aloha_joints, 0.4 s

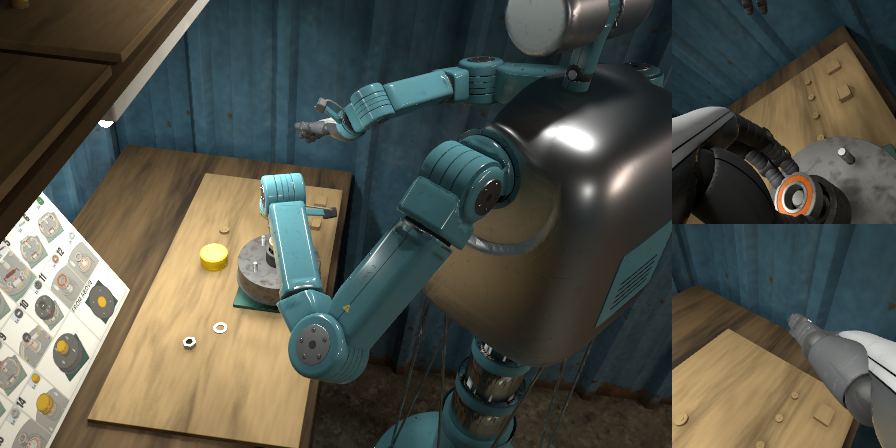R joints 77 -5 -87 84 35 -85 136, 494 144 214, 16 53 -83, 81 -55 -19, 29, tips 55 104 74, 27 142 99, 4 154 102. L joints -1 44 0 127 49 -74 0, 390 288 142, 1 -1 -100, -89 45 -2, 35, tips 16 -21 125, 24 -71 125, 6 -71 125. Torso joints 406. Base. Camera -364 869 962, 56 -54 -63, -65 -76 7
[-0.015, 0.775, 0.005, 2.219, 0.856, -1.290, -0.002, 0.37, 0.016, -0.021, 0.125, 0.024, -0.071, 0.125, 0.006, -0.071, 0.125, 1.349, -0.079, -1.513, 1.461, 0.619, -1.486, 2.370, 0.30, 0.055, 0.104, 0.074, 0.027, 0.142, 0.099, 0.004, 0.154, 0.102, 0.406, 0.000, 0.000, 0.000]

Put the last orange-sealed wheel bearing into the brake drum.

[-0.029, 0.752, 0.002, 2.200, 0.836, -1.271, -0.026, 0.21, 0.016, -0.031, 0.123, 0.023, -0.066, 0.124, 0.006, -0.066, 0.123, 1.350, -0.079, -1.512, 1.462, 0.620, -1.488, 2.369, 0.29, 0.056, 0.104, 0.074, 0.027, 0.143, 0.097, 0.004, 0.154, 0.102, 0.405, 0.000, 0.000, 0.000]
